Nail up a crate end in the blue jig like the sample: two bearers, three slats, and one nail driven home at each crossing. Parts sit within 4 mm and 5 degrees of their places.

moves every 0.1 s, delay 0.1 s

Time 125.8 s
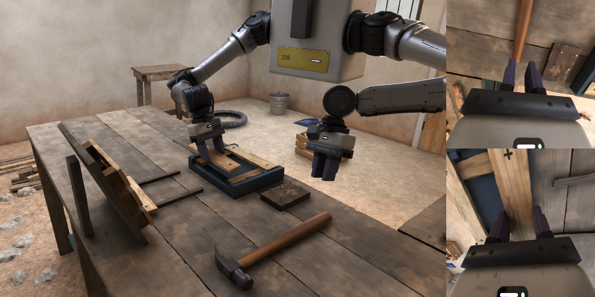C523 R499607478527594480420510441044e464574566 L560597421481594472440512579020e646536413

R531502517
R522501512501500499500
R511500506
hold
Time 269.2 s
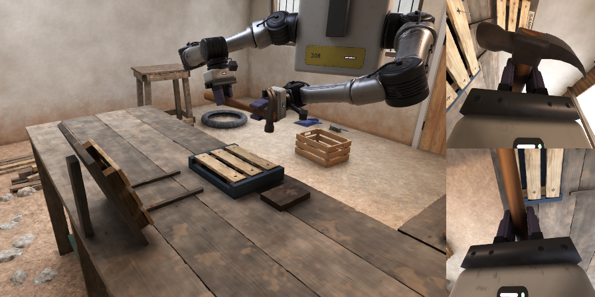C523 R504576514520593470422497438024e471550604 L525574482422512438490401493024e615546454

hold
R495536497501500499500 L497534495499500500500
R495595499502501498500 L496594497500501499500e499551522
R499600504503501497500 L500599502501501498500e498551525
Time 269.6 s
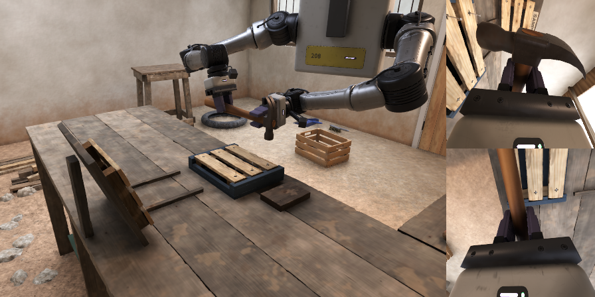C523 R503588513520593470422497438024e472552605 L524585481422512439490401492024e616550455

R501501505 L502500503e498498500
R498413499 L501419498e500453479
R497468497 L498467495e501484492
R498574499 L498573497e500542520
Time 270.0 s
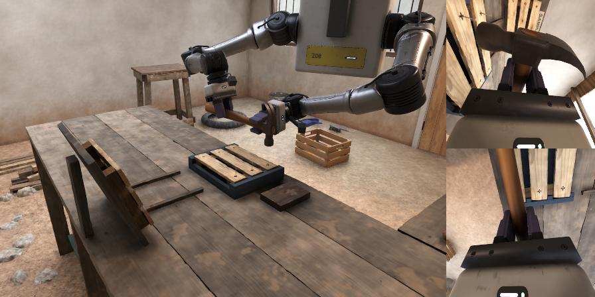C523 R502587513521593471421499438024e472553606 L523584481422514439489401492024e615551456

R504573507 L505573505
R505467507 L506466505e500481491
R498411498 L502419498e502456479
R495488496 L496487495e501494497
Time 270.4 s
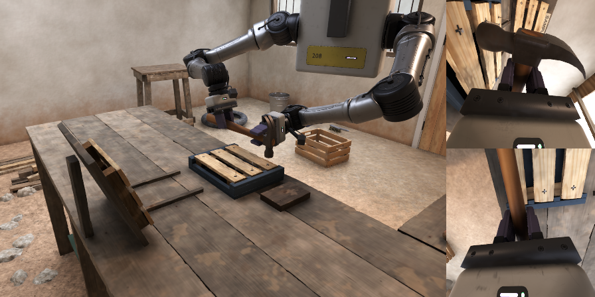C523 R505591515522593472421500438024e474557607 L525588483422514439488401491024e615557458

R498588499 L498586498e500548523
R506556507 L506555506e500530514
R504445506 L505444505e499469486
R497419497 L500423497e502460481
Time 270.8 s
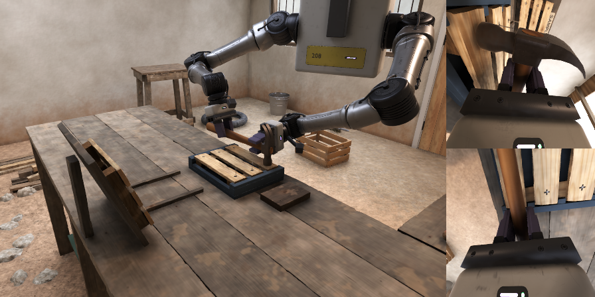C523 R505601516523593472421501438024e475560607 L525598483422515439488401492024e615560460

R494511495500501500500 L495509494e500506503
R500593501 L500592500e500550524
R506538508 L507537507e500520509
R502427503 L504427503e500459481
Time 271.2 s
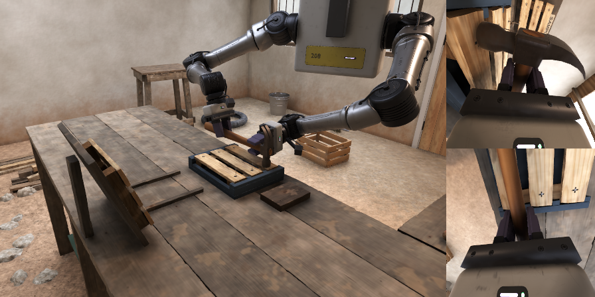C523 R505604515523593472421501439024e475559607 L525601483422515440487401493025e615560460

R495432496 L497433495
R495533496 L495532494e501519509
R502593504 L503592502e500550524
R507516508 L508515507e500508504
